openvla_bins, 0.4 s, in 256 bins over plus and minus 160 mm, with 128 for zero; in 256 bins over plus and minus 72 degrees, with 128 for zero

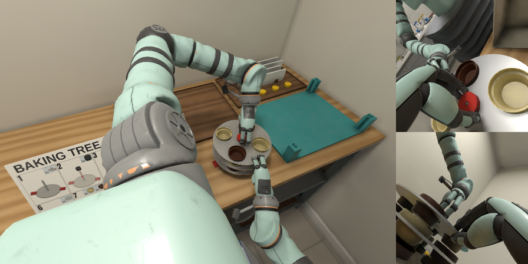R 180 93 585, 8 -42 90, 1 -90 -43, 0, tips 12 33 105, 18 45 105, 3 46 105. L 150 16 630, 2 65 76, 2 -76 65, 33, tips 13 -15 105, 18 -60 105, 3 -60 106. Base. Head 67 48. Camera 612, -2 -65 -76

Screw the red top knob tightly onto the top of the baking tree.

128 128 128 128 128 128 0 128 128 128 128 128 128 128 128 128 128 128 128 128 128 128 41 132 97 114 127 147 121 129 138 124 128 128 128 128 128
